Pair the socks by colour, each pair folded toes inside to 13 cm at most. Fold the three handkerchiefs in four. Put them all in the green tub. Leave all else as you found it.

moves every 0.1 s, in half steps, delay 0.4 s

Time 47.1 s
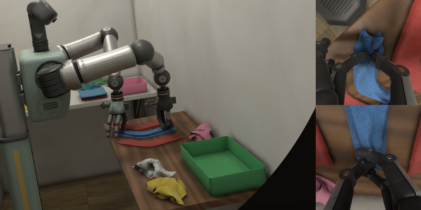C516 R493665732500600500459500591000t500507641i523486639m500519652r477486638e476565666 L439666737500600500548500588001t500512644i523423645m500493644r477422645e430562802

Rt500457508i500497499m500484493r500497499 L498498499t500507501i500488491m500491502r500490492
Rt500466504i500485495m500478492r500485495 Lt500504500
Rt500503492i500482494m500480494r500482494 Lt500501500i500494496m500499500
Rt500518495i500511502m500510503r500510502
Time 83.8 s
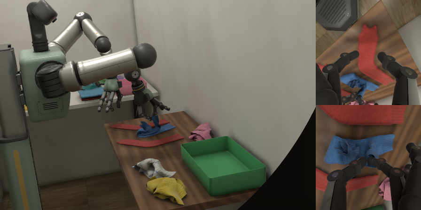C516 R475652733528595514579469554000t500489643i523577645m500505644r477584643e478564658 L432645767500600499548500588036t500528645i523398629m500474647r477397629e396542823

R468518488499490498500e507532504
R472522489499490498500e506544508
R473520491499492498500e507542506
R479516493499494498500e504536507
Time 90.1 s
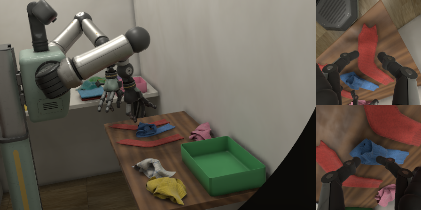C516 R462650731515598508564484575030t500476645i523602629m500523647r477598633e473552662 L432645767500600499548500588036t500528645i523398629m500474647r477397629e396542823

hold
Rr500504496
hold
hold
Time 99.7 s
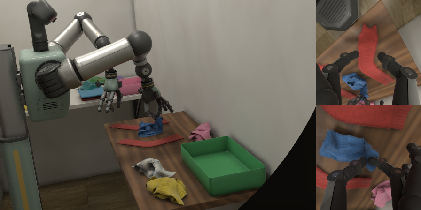C516 R482652737516598508576483562000t500489643i523578645m500507644r477578645e475556662 L432645767500600499548500588036t500528645i523398629m500474647r477397629e396542823

R474510487504500491500
R472512487504498491500
R472512487504498493500
R474512487503496495500e500502500
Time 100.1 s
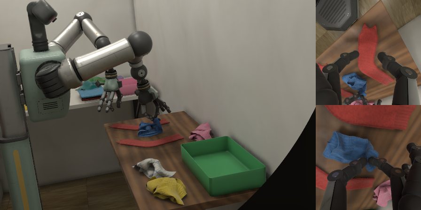C516 R478653735521597511575477562000t500489643i523578645m500507644r477578645e475556661 L432645767500600499548500588036t500528645i523398629m500474647r477397629e396542823

R476514488502494494500e499500502
R478514490502494494500
R480512491501494496500
R484510492501496498500
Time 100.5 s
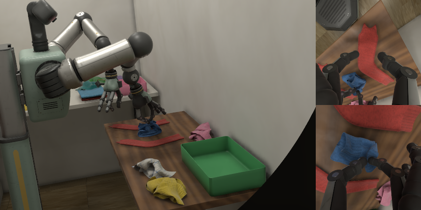C516 R472656733527595514573470562000t500489643i523578645m500507644r477578645e475557660 L432645767500600499548500588036t500528645i523398629m500474647r477397629e396542823

R487510493501496498500
R493506496501498498500
hold
hold
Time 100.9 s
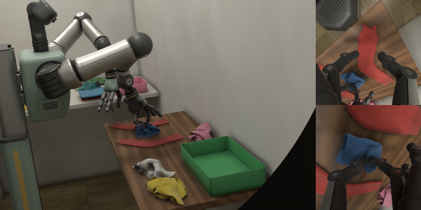C516 R468659731529594517569467565000t500489643i523578645m500507644r477578645e475558661 L432645767500600499548500588036t500528645i523398629m500474647r477397629e396542823

hold
R499502498499500502500
R497506497
R497510497497498503500
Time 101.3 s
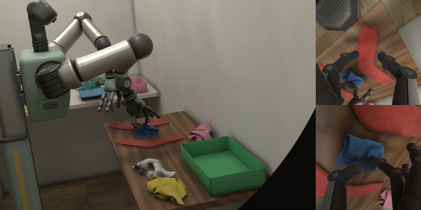C516 R467660731530594517568466565000t500489643i523578645m500507644r477578645e475558662 L432645767500600499548500588036t500528645i523398629m500474647r477397629e396542823

R497512497497498505500
R497512497497498503500
R497508497497498503500
R497504497
hold
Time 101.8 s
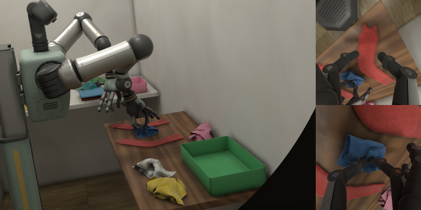C516 R467662731527595516568469567000t500489643i523578645m500507644r477578645e476560662 L432645767500600499548500588036t500528645i523398629m500474647r477397629e396542823

hold
R499498498
hold
hold
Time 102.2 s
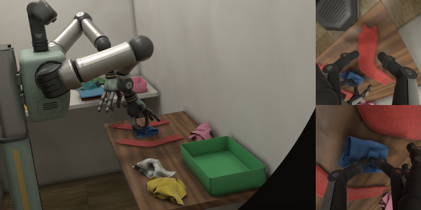C516 R466663730526596515568471568000t500490643i523578645m500507644r477578645e476560662 L432645767500600499548500588036t500528645i523398629m500474647r477397629e396542823

hold
R499498498
hold
hold
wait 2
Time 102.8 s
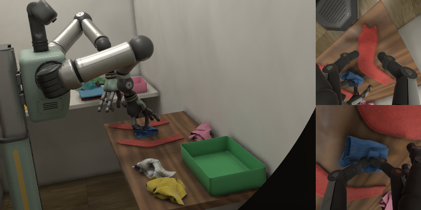C516 R466663730526596515568471568000t500490643i523578645m500507644r477578645e476560662 L432645767500600499548500588036t500528645i523398629m500474647r477397629e396542823

Rt500504499i500503499m500494498r500503498
Rt500500501i500513494m500499500r500513493
R499502498t500494501i500517490m500506502r500519488
R497504497t500495501i500518487m500505502r500517489
R495502497t500491502i500511491m500509502r500513491
R493498496i500510491m500506502r500508494
R493494494t500488503i500507494m500509501
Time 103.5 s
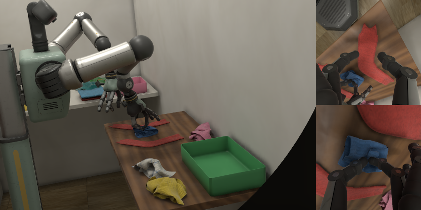C516 R466663730526596515568471568000t500490643i523587641m500508644r477585641e476560662 L432645767500600499548500588036t500528645i523398629m500474647r477397629e396542823

R493490494499498502500t500488503i500503498m500503501
R493486496497494503500t500487503i500503497m500503500
R493482496495492505500t500489502i500503497m500500499
R495478497494492507500t500490501m500502500
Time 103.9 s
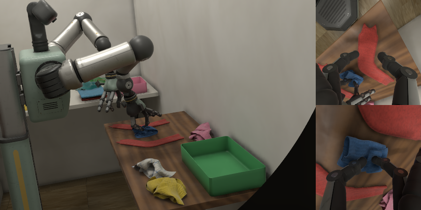C516 R466663730526596515568471568011t500486643i523598633m500516647r477602630e476560662 L432645767500600499548500588036t500528645i523398629m500474647r477397629e396542823

R495476497494492507500t500492500m500502500
R497476497494488507500t500495499m500504500
R499480498495482505500t500502499m500503500
R501482496495476505500t500503499m500505500
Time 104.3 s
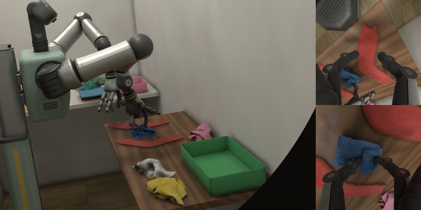C516 R464660729522597513566475571026t500475646i523602630m500519647r477602629e476558661 L432645767500600499548500588036t500528645i523398629m500474647r477397629e396542823

R501482496495470505500m500503500
R503482497495468505500t500499500m500505500
R503484497495468503500m500503500e495484495
R501484496495470503500t500498500m500504500
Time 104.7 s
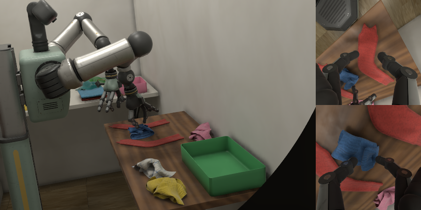C516 R464655729517598511558482579034t500471645i523603629m500522647r477602629e475555659 L432645767500600499548500588036t500528645i523398629m500474647r477397629e396542823

R501484496493470504500m500501500
R503484497493468504500t500497500m500503500
R505486497495468505500t500498500m500501500
R505486495495468505500t500497500m500503500
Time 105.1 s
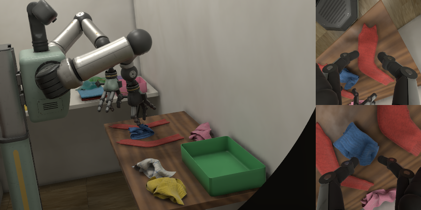C516 R464652728511599509536487593039t500471645i523603629m500528647r477602629e474552657 L432645767500600499548500588036t500528645i523398629m500474647r477397629e396542823

R507486496495468505500t500498500m500501500
R507486496495468503500t500497500m500503500
R507488498493468502500t500498500m500501500
R507490498493470504500t500497500m500503500
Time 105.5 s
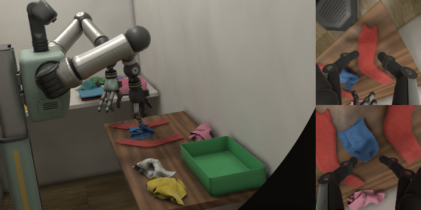C516 R465649728506600507516492598043t500469645i523603629m500529647r477602629e474550656 L432645767500600499548500588036t500528645i523398629m500474647r477397629e396542823

R509490496495470505500t500494500m500506500e491486510
R507492496497476503500t500491500m500509500
R503494497t500489500m500511500
Rt500488500m500511500
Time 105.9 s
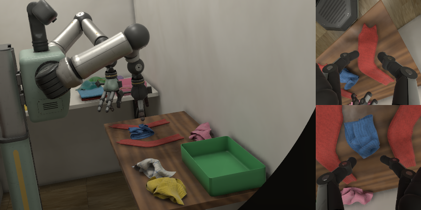C516 R467647728502600503492497600047t500466645i523603629m500531647r477602629e473548657 L432645767500600500548500588036t500528645i523398629m500474647r477397629e396542823

Rt500488500m500512500
Rt500488500m500512500
Rt500488500m500511500
hold
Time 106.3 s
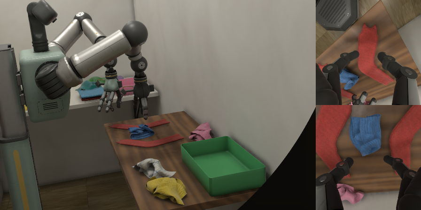C516 R468645727499600501479499598066t500457645i523603629m500541647r477602629e472546658 L432645767500600499548500588036t500528645i523398629m500474647r477397629e396542823

hold
hold
hold
Rt500498500i500498502m500502500r500499501
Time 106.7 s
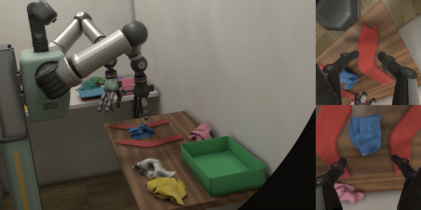C516 R468645727499600501479499598094t500444645i523603629m500555647r477602629e472546658 L432645767500600499548500588036t500528645i523398629m500474647r477397629e396542823

Rt500494500i500491507m500506500r500491506
Rt500488500i500481513m500511500r500481512
Rt500489501i500476515m500510500r500476514
Rt500489499i500480510m500510499r500481510
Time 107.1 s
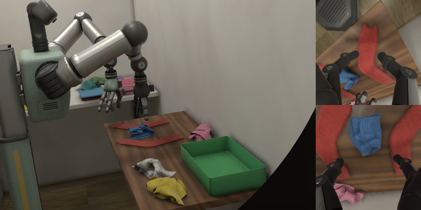C516 R468645727499600501479499598099t500441645i523603629m500558647r477602630e472546658 L432645767500600499548500588036t500528645i523398629m500474647r477397629e396542823

Ri500488506
Rt500496499
hold
Rt500500501m500499500r500498500
